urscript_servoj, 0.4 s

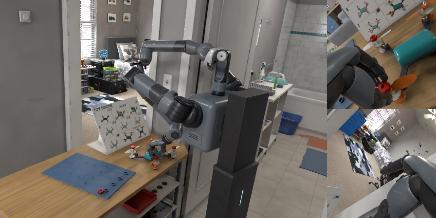R joints 142 21 -134 58 -75 70 -110, 685 -26 470, 24 -36 -90, 86 -36 37, 96, tips 17 -13 122, 29 106 123, 6 107 125, -18 107 121. L joints 107 36 -122 141 -132 81 -23, 313 121 87, 2 0 -100, -94 -35 -2, 22, tips 17 -27 124, 25 -66 125, 6 -65 124, -14 -43 56. Torso joints 634. Base. Camera -689 1024 828, 70 -64 -32, -65 -75 8
servoj([2.4702, 0.3726, -2.3310, 1.0166, -1.3169, 1.2277, -1.9204]) # right
rq_move(0) # right
set_thumb([0.017, -0.013, 0.122]) # right
set_index([0.029, 0.106, 0.123]) # right
set_middle([0.006, 0.107, 0.125]) # right
set_ring([-0.018, 0.107, 0.121]) # right
servoj([1.8660, 0.6235, -2.1319, 2.4532, -2.3060, 1.4089, -0.3991]) # left
rq_move(197) # left
set_thumb([0.017, -0.027, 0.124]) # left
set_index([0.025, -0.066, 0.125]) # left
set_middle([0.006, -0.065, 0.124]) # left
set_ring([-0.014, -0.043, 0.056]) # left
set_torso([0.634])
set_base([0.000, 0.000, 0.0000])

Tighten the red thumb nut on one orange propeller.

servoj([2.4688, 0.3713, -2.3310, 1.0140, -1.3166, 1.2280, -1.9215]) # right
set_index([0.029, 0.106, 0.124]) # right
servoj([1.7125, 0.6298, -1.9780, 2.2526, -1.9519, 1.5737, -0.1502]) # left
rq_move(166) # left
set_thumb([0.017, -0.022, 0.124]) # left
set_index([0.026, -0.072, 0.124]) # left
set_middle([0.006, -0.071, 0.124]) # left
set_ring([-0.014, -0.040, 0.062]) # left
set_base([0.000, 0.000, 0.0002])
